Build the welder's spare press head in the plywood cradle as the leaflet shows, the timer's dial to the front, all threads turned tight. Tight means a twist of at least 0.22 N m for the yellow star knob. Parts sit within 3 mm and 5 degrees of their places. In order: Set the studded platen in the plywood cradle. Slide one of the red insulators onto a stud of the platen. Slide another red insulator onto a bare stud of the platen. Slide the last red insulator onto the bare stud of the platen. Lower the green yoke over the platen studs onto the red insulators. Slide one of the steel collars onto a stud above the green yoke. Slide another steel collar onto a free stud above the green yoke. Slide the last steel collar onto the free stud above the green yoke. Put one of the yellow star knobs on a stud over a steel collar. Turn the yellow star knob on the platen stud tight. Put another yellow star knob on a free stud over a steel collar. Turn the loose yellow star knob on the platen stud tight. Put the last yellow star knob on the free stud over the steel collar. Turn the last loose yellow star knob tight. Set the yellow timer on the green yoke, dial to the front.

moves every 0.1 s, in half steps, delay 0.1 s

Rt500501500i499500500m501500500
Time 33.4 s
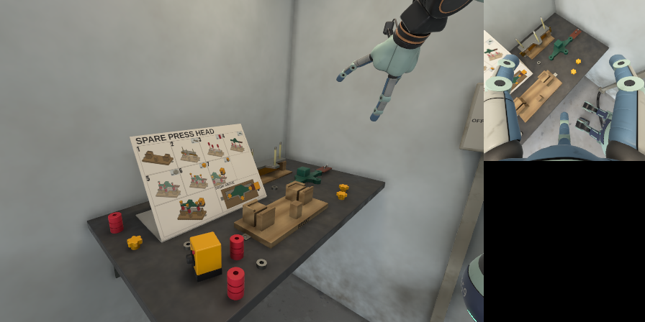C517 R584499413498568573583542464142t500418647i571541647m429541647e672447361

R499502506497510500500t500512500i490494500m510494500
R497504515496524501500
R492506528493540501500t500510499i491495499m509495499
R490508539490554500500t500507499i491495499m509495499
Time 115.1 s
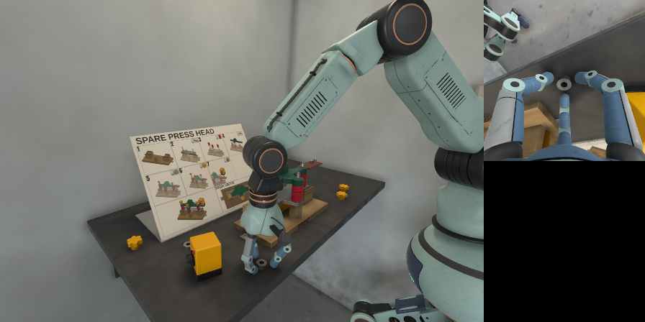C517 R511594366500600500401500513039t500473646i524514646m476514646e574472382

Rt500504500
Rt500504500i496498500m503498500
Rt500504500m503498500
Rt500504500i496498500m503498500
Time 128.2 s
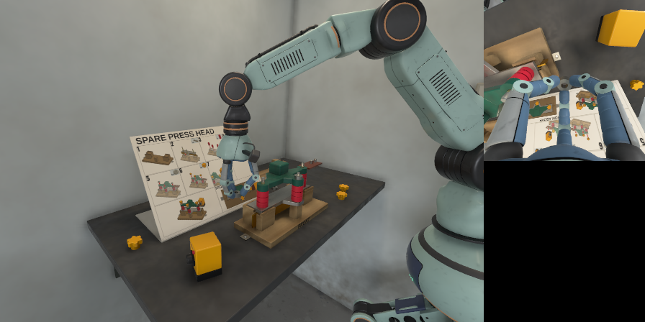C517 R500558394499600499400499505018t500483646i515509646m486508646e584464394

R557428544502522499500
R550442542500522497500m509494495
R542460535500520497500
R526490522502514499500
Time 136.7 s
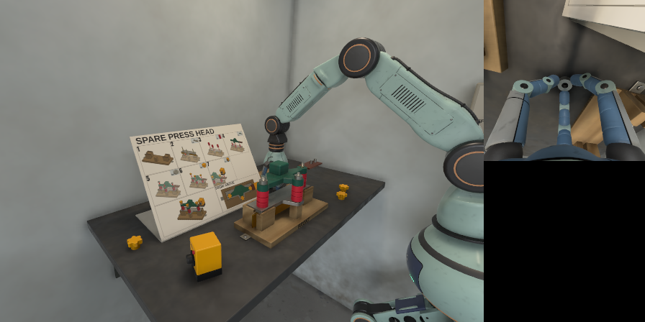C517 R534593479500600500446500584021t500483647i517510647m483510647e584478430

Rt500503499i496497498m504497498
Rt500507496i492495495m508495495
Rt500510495i487493493m511493493
Ri488494494
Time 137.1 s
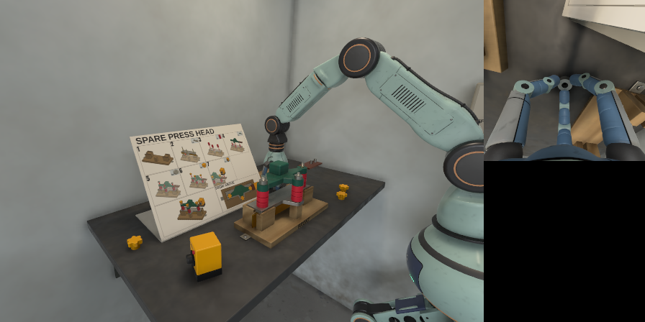C517 R534594479500600500446500584019t500484646i516509646m485509647e584478430

R502500499
R502488499t500508497
R500470497
R504446489500498500500
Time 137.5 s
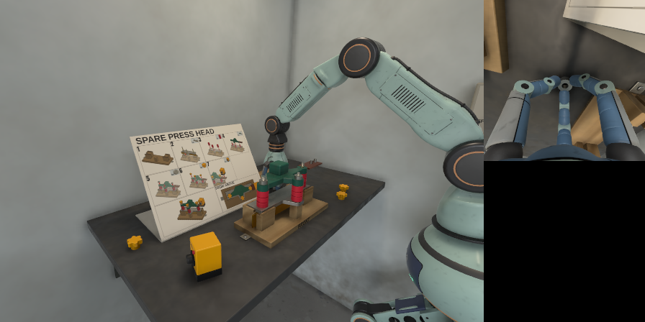C517 R534592478500600500446500584018t500484646i515509646m485509646e585477430

R511430478500496500500
R518420459500494500500
R524418444500490500500
R529418437499488498500
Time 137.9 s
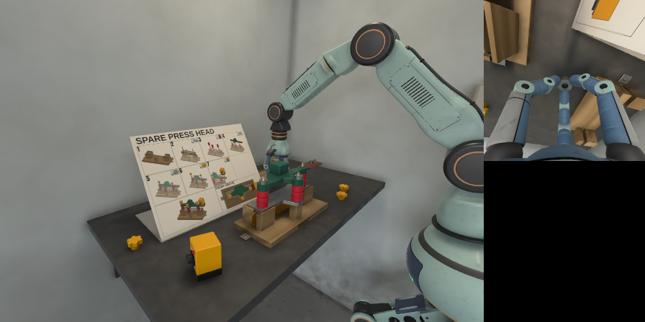C517 R537576472500600500443500582018t500484646i515509646m485509646e593466420

R530418436499488498500
R531416433499488498500
R531416433499490498500t500509496i489493495m510495495
R530420436499490498500
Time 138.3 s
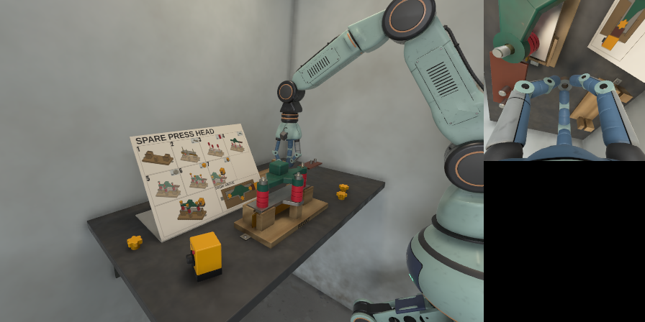C517 R543558458500600501436500577018t500484646i515509646m485509646e606455407

R529424437499488498500
R526440443499490498500
R522460451499492498500
R513492471499494498500
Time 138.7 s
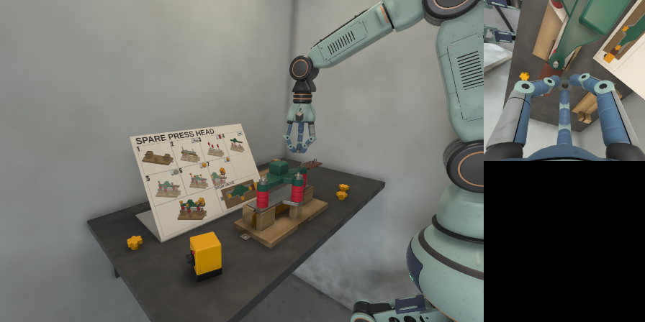C517 R549544445500600501430500572018t500484646i516509647m485509646e617449398

R505516488
R500518497
hold
R500502500
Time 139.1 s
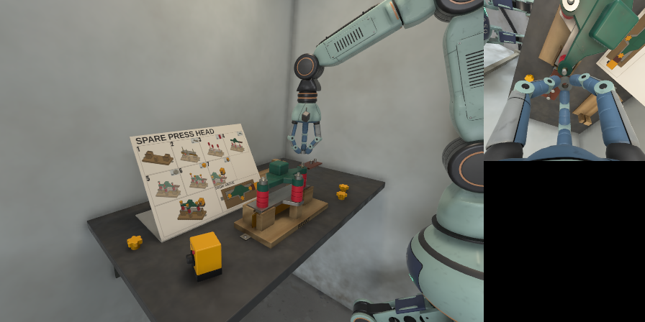C517 R551546442501600500429500570018t500484646i516509647m485509646e617449398

hold
hold
hold
hold
R502516499
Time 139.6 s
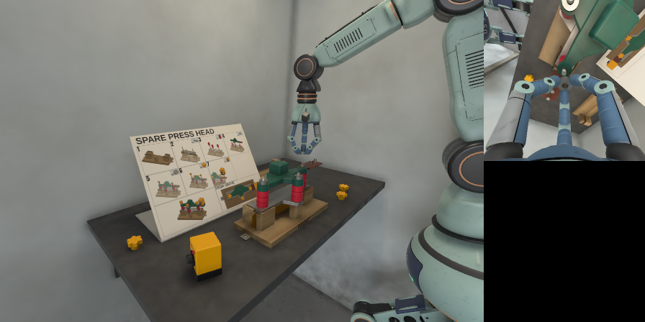C517 R551546442501600500429500570018t500484646i516509647m485509646e617449398

R504532499
R503532500
R502524499
R502518499
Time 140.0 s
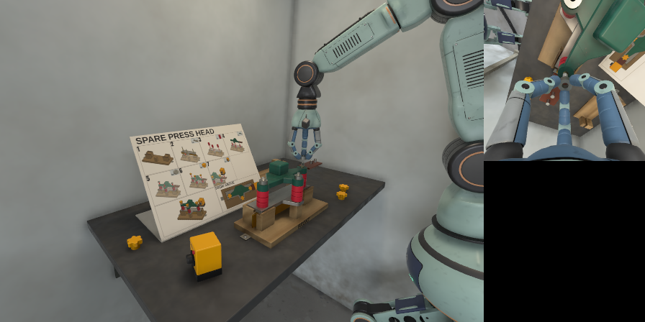C517 R551551442501600500429501570018t500484646i516509647m485509646e615450399

R500514500
R498514501
R500516500i488493494m509494496
R502518499
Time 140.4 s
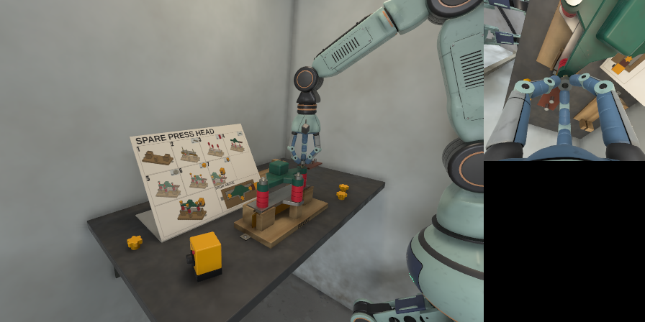C517 R551555442501600500429500570018t500484646i516509647m485509646e614450400

R500518500
R500512500
hold
hold
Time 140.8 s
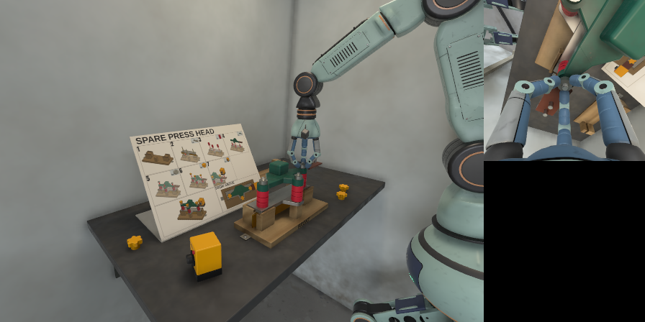C517 R551558442501600500429500570018t500484646i515509646m485509647e613450400

R500502500t500505498i495496497m505497498
Rt500499500i500499500m501500500
Rt500498500i502501500m498501500
Rt500496500i504502500m496502500
Rt500489500i509505500m491505500
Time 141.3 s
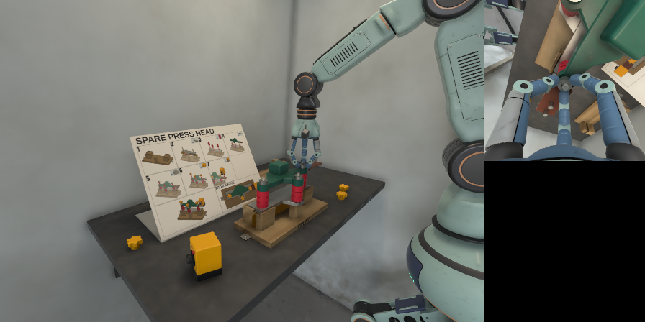C517 R551558442501600500429500570022t500481647i517510646m483510647e613450400

Rt500487500i513508501m487507500
Rt500491500m487508500
Rm490506500
Rm495503500
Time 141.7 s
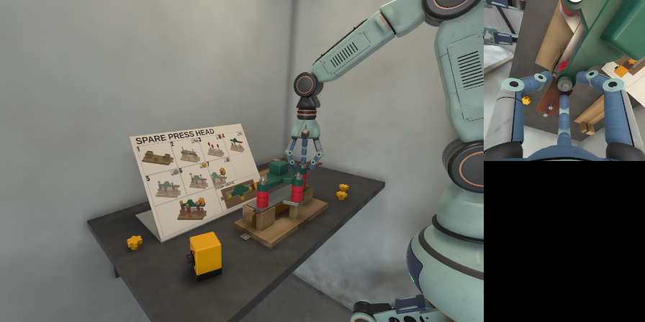C517 R551558442501600500429500570048t500470647i527515646m470517646e613450400

Ri504502500m502499500
Rm504498500
Ri503502501m504498500
R500490500m503498500
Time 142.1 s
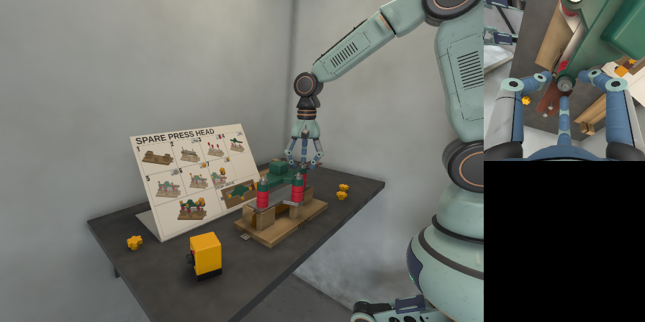C517 R551558442501600500429500570049t500469647i529517646m472516646e613450400

R500472500i501501501m503498500
R516462507i498499500m501499500
R542462517500496500500i497498500
R570472525498494501500i497498500
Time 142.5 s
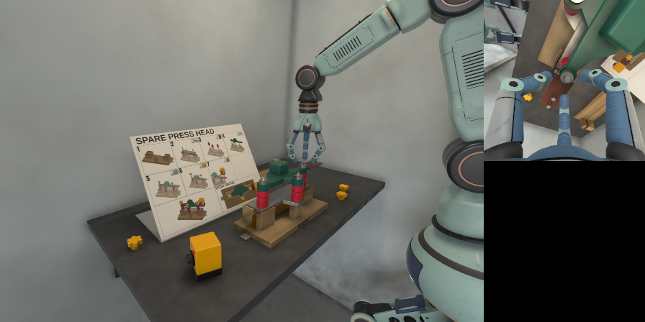C517 R555551443501600500428500569047t500469647i529517647m474515646e618449398

R588488531500494500500
R594504536500496500500
R594514542
R591524547500504500500
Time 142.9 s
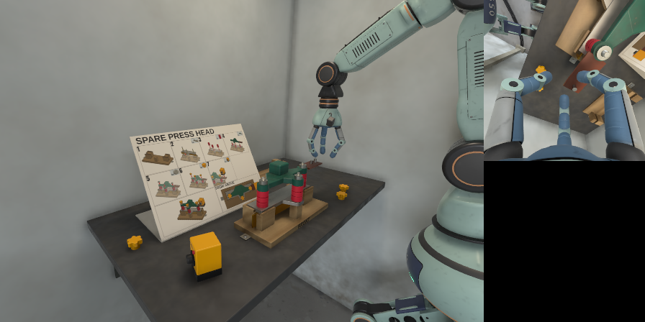C517 R575551452499600500426500567045t500469647i527516647m474515646e625447393

R585534550500512497500
R577546553500520497500
R568558558502526499500
R561564559502530499500
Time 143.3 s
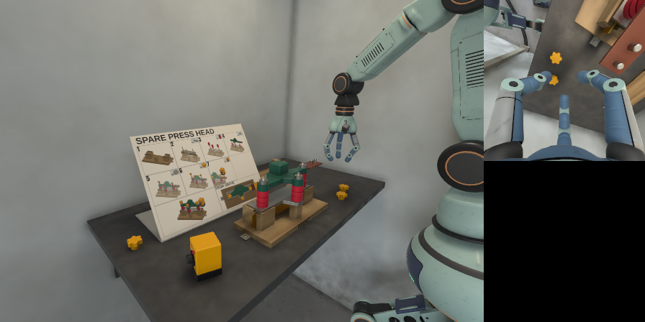C517 R592560463499600500435500576045t500469647i527516647m474515646e622448398

R555566558502532499500
R546568550502528499500
R532564536502520499500
R518556522502512499500
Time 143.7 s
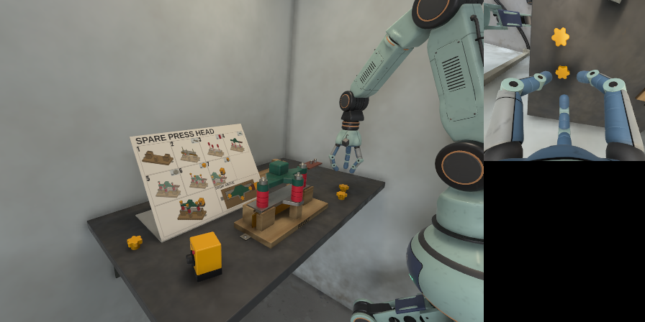C517 R602574474499600500452500588045t500469647i527516647m474515646e617452412

R509542511502506499500
R503526503
hold
hold
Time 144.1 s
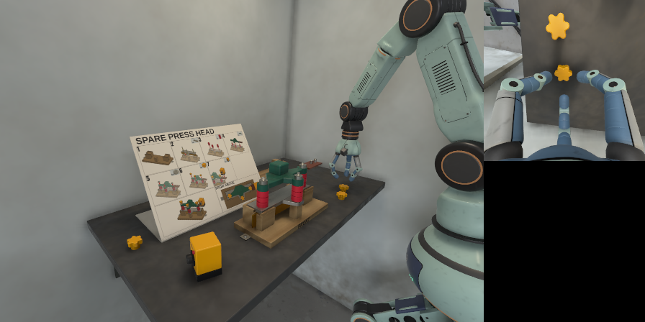C517 R603581475500600500454500589045t500469647i527516647m474515646e616454417

hold
hold
R500502500
hold
hold
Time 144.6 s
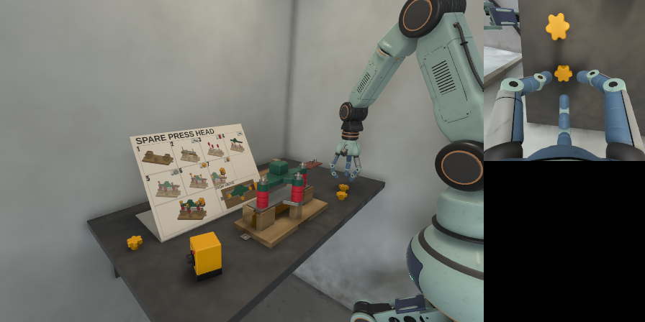C517 R603581475500600500454500589045t500469647i527516647m474515646e616454417

hold
R502514499
R504530499498502501500
R503540500
R501540502500502500500
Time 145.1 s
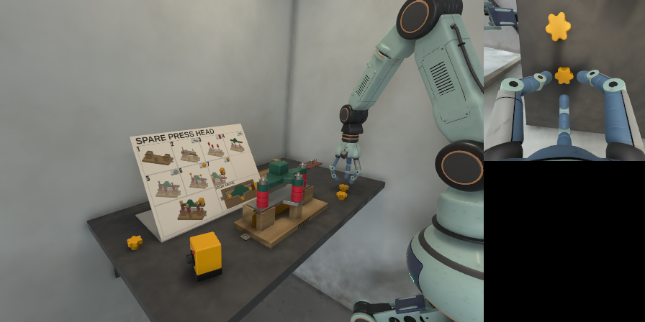C517 R604585475499600499455500589045t500469647i527516647m474515646e615456421

R500534500
R500524500
R502514499
hold
